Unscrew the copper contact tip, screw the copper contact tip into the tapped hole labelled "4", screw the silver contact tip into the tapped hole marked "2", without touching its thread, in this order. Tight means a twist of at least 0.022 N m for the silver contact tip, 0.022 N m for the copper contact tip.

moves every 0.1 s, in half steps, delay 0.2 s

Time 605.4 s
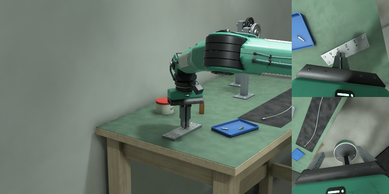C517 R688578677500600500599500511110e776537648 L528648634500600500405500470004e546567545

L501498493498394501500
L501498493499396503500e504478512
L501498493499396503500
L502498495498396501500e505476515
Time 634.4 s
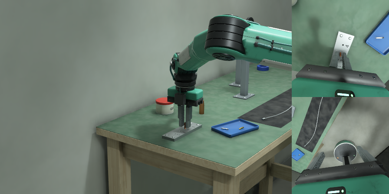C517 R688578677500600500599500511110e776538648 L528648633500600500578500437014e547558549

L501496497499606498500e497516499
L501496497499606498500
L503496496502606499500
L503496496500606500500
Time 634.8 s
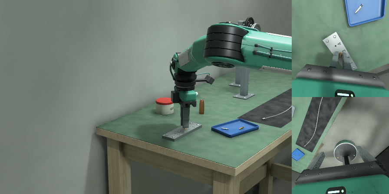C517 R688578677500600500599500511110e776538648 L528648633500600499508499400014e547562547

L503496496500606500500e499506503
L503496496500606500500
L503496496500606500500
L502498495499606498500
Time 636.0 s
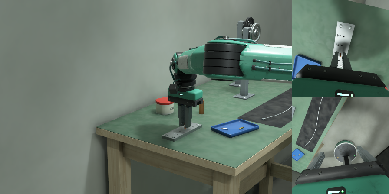C517 R688578677500600500599500511110e776538648 L528648633500600500429500571014e545571544

L503496496500608500500
L503496496500606500500
L503496496500606500500
L503496496502606499500
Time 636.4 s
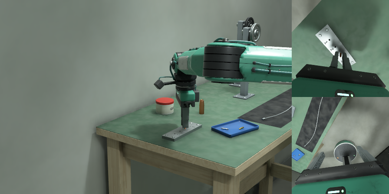C517 R688578677500600500599500511110e776538648 L528648633500600500503500600014e545572544

L503496496501606497500
L502498495500588500500
L503496496500560500500
L503496496500532500500
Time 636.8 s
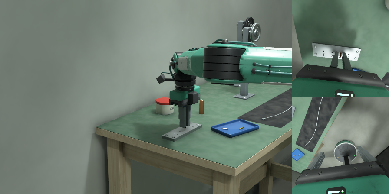C517 R688578677500600500599500511110e776538648 L528648633500600500573500569014e545573543

hold
hold
L503496496500500500495
hold
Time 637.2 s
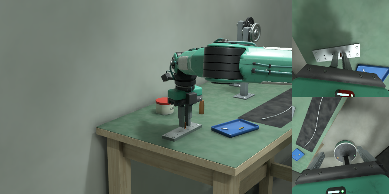C517 R688578677500600500599500511110e776538648 L528648633500600500586500552014e545573544

hold
hold
hold
hold
L502496495500500500497
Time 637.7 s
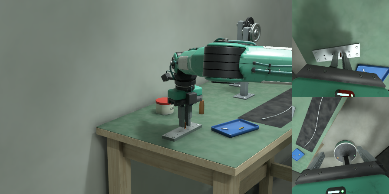C517 R688578677500600500599500511110e776538648 L528648633500600499586500552014e545572544

hold
L502498495
hold
L502498495500500500497
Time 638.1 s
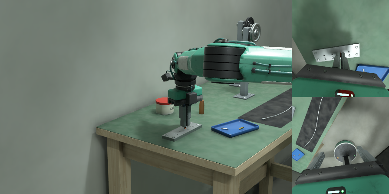C517 R688578677500600500599500511110e776538648 L528647634500600499586500552005e545573544

hold
hold
L502496495501462502504
L502496495501424502500
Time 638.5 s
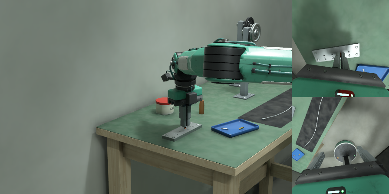C517 R688578677500600500599500511110e776538648 L528647634500600500586500552004e545573544

L502496495498404501500
L502498495498398501500
L502498495499396503500
L502498495499394503500
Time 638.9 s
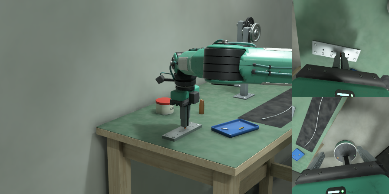C517 R688578677500600500599500511110e776538648 L528647634500600500552500585004e545573544

L502498495498394501500
L502498495500394500500
L502498495499394503500
L502498495498394501500
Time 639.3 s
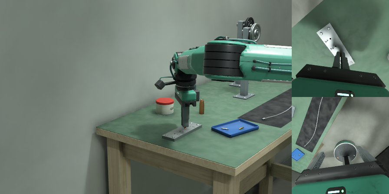C517 R688578677500600500599500511110e776538648 L528647634500600500475500597004e545571544

L502498495500394500500
L502498495501394502500
L502498495498394501500
L502498495498394501500
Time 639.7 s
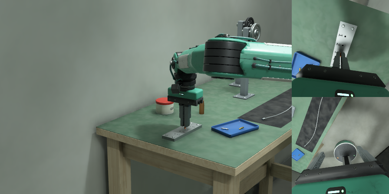C517 R688578677500600500599500511110e776538648 L528647634500600500413500549004e545570544

L502498495498392501500
L502498495501394502500
L502498495501394502500
L502498495500394500500
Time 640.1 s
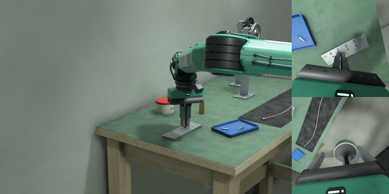C517 R688578677500600500599500511110e776538648 L528647634500600500405500470004e546567545

L500498496500394500500
L502498495499394503500
L500498496499394503500
L500498496498394501500e505476513
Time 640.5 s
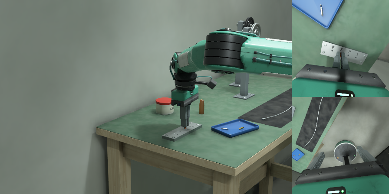C517 R688578677500600500599500511110e776538648 L528647634500600500456500410004e546566545

L502496495500394500500
L502496495501394502500e505476513
L502494495499394503500
L502494495498394501500
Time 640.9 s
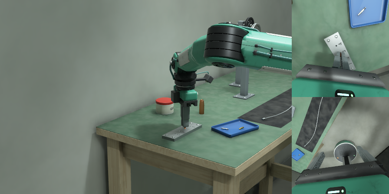C517 R688578677500600500599500511110e776538648 L528647633500600500534500406004e547562547

L500494496498392501500
L502494495499398503500
L503492496501424502504e507474514
L501494497501452502504e505484513
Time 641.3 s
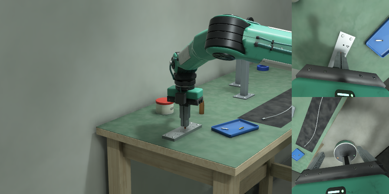C517 R688578677500600500599500511110e776538648 L528647633500600499592499461002e548557549

L501494497500478500500
L503496496500494500500
hold
hold
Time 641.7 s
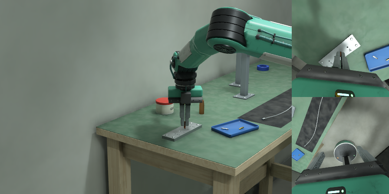C517 R688578677500600500599500511110e776538648 L528647633500600500600500500004e549553550

hold
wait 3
L502498499
hold
hold
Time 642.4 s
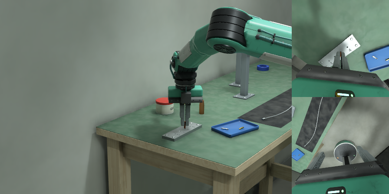C517 R688578677500600500599500511110e776538648 L528646633500600500600500500004e549553550

hold
L503490496
L504484498500502500500
L506480504
L512478510500504500500
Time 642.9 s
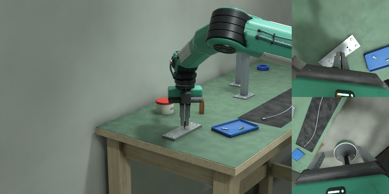C517 R688578677500600500599500511110e776538648 L528646633500600500600500500004e549553550

L517484516
L520494521500504500500
L518506518
L515514512500502500500
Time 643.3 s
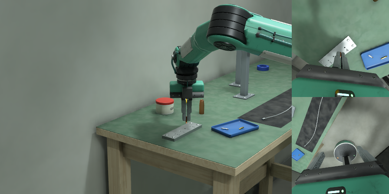C517 R688578677500600500599500511110e776538648 L530643636500600499600500498004e549551552

L509514504
L503510501503502501500
L501504497
hold
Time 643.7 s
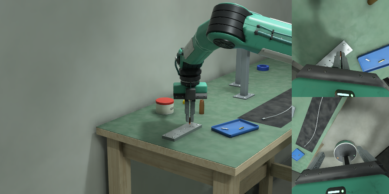C517 R688578677500600500599500511110e776538648 L533646639500600499600500496004e550551556

hold
hold
hold
L504498498
L504500498
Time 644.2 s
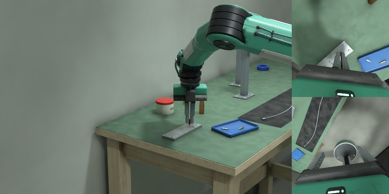C517 R688578677500600500599500511110e776538648 L532647639500600500600500496004e549552556

L504500498
L502500499500500500504
L501502497
L501496497
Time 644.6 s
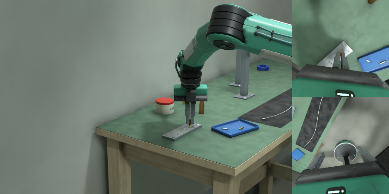C517 R688578677500600500599500511110e776538648 L533647639500600500600500496004e549552556

hold
hold
hold
hold
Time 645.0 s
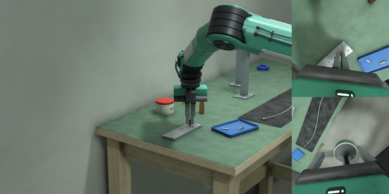C517 R688578677500600500599500511110e776538648 L533647639500600500600500496004e549552556

hold
L502498499500536500500
L502498499500574500500
L501498497500592500500
L501498497500600500500
L502498499500602500500
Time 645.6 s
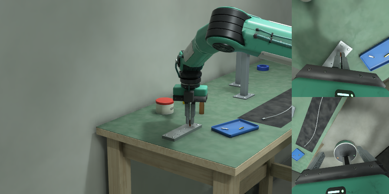C517 R688578677500600500599500511110e776538648 L533647639500600500595500469004e549554555

L502498499500602500500
L502498499501602497500
L501498497501602497500
L503498496500602500500
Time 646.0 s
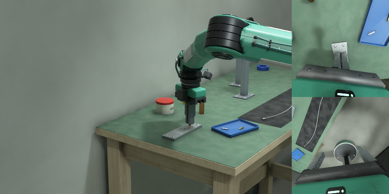C517 R688578677500600500599500511110e776538648 L533647639499600500546500411004e548559553

L503498496500604500500
L503498496500604500500
L503498496500602500500
L503498496499602498500
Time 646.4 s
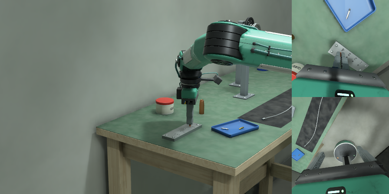C517 R688578677500600500599500511110e776538648 L533647639500600500470500405004e547562552

L503498496499602498500
L503498496500604500500
L503498496500604500500
L501498497500602500500
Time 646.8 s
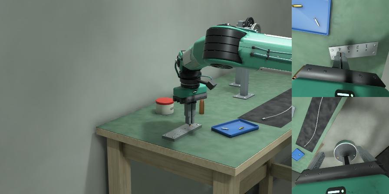C517 R688578677500600500599500511110e776538648 L533647640500600500412500453004e546564551

L501498497500602500500
L501498497500602500500
L500498496500604500500
L500498496500604500500
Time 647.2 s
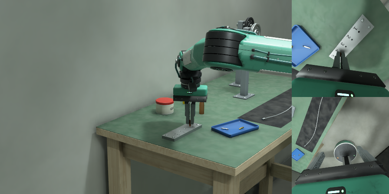C517 R688578677500600500599500511110e776538648 L533647640500600500404500529004e546566551

L500498496500604500500
L501498497500602500500
L501498497501602502500
L501498497501602502500
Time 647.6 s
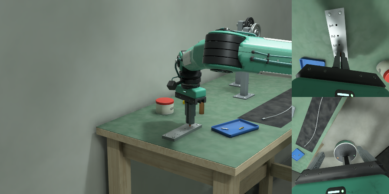C517 R688578677500600500599500511110e776538648 L533647639501600500454500589004e546567550

L499496498500604500500
L499496498500602500500
L499494498500602500500
L499494498501602502500
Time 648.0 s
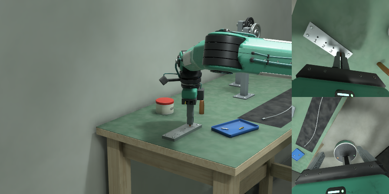C517 R688578677500600500599500511110e776538648 L533647639500600500529500596004e546567550

L499492498501598502500
L499492498500574500500
L500492500500548500500
L502492499501522502500
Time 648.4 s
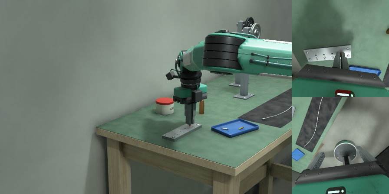C517 R688578677500600500599500511110e776538648 L533647639500600500588500548004e546568550

L502492499501506502500
hold
hold
L503496496500500500500
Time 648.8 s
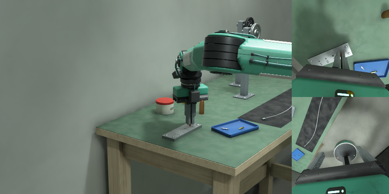C517 R688578677500600500599500511110e776538648 L533647639500600499596500528004e546568550

hold
hold
hold
L504496498500500500510
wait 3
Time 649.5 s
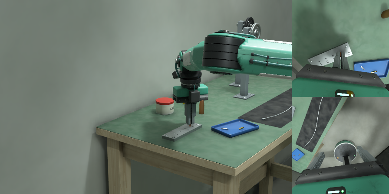C517 R688578677500600500599500511110e776538648 L533647639500600499596500528012e546568550

L501498497500498500500
L501496497501470502500
L501492497501434502500
L501492497500412500500
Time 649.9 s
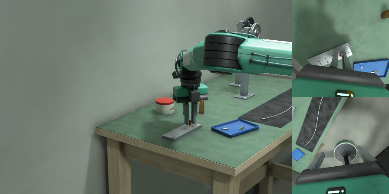C517 R688578677500600500599500511110e776538648 L533648639500600499595500531014e546568550

L501494497500402500500
L502496499501398502500
L502498499499396503500
L503498496498396501500
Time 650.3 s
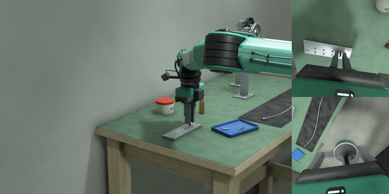C517 R688578677500600500599500511110e776538648 L533647639500600500555500584014e546567550

L503496496501396502500
L503496496501398502500
L501496497500398500500
L501496497500396500500e502492508
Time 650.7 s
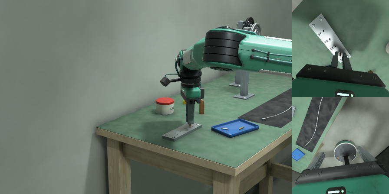C517 R688578677500600500599500511110e776538648 L533647639500600500479500598014e546565551

L503498496501398502500
L503498496501398502500
L504496498500398500500
L504496498500396500500
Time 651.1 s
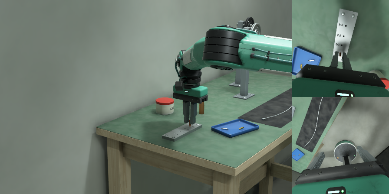C517 R688578677500600500599500511110e776538648 L533647639500600500416500555014e546565551

L501498497498396501500
L501496497500398500500
L503496496500398500500
L503496496501398502500
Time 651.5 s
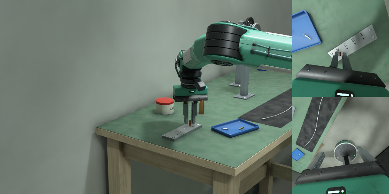C517 R688578677500600500599500511110e776538648 L533647640500600499402500479014e547562552

L501496497501398502500
L503498496500396500500
L504498498500396500500
L501496497501398502500
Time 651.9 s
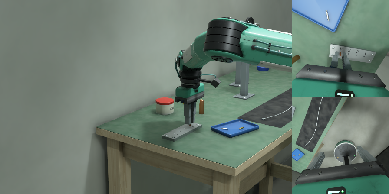C517 R688578677500600500599500511110e776538648 L533647639500600500445500416014e547560553

L501496497501398502500
L503496496500396500500
L503498496500398500500
L504498498500398500500
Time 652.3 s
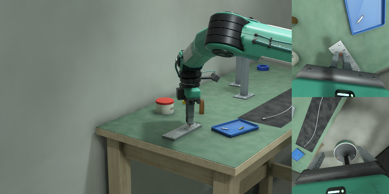C517 R688578677500600500599500511110e776538648 L533647639500600500521500402014e548557554

L503496496500398500500
L501496497499398503500
L501496497499398503500
L504496498501420502500
